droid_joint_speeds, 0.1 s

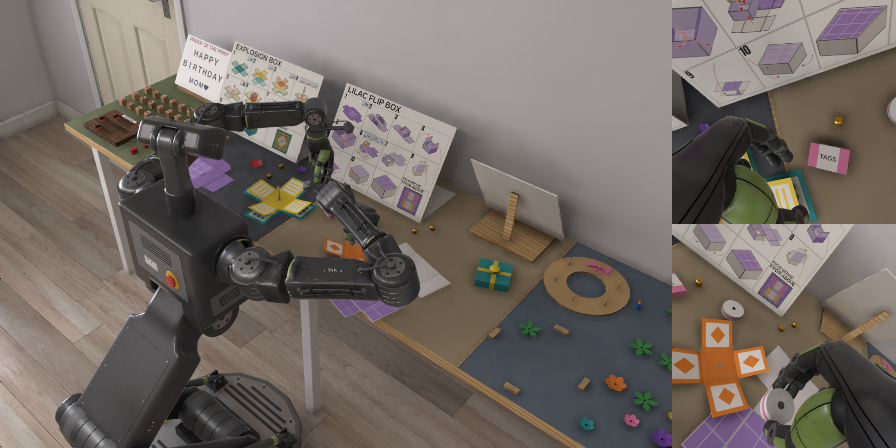R joints 112 64 -96 137 70 -81 76, 399 -207 145, 1 1 -100, 100 -1 1, 28, tips 15 25 124, 24 69 125, 6 68 125, -10 43 56, -22 42 51. L joints 98 18 -93 65 93 -90 69, 555 78 107, -48 -21 -85, -79 -31 52, 48, tips 15 -16 124, 23 -77 125, 6 -80 125, -10 -40 66, -22 -39 60. Torso joints 290. Base. Camera -671 -1135 1340, 56 53 -63, 68 -73 -1

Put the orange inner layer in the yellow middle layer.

[-0.01, 0.00, 0.00, 0.00, -0.01, 0.00, 0.00, 0.87, 0.000, 0.000, 0.000, 0.000, 0.000, 0.000, 0.000, 0.000, 0.000, 0.000, 0.000, 0.000, 0.000, 0.000, 0.000, -0.07, -0.53, 0.02, -0.41, 0.15, -0.06, 0.55, 0.68, 0.000, -0.029, 0.000, 0.000, 0.000, 0.000, 0.000, 0.031, 0.000, 0.000, 0.000, 0.000, 0.000, 0.000, 0.000, 0.002, 0.000, 0.000, 0.00]
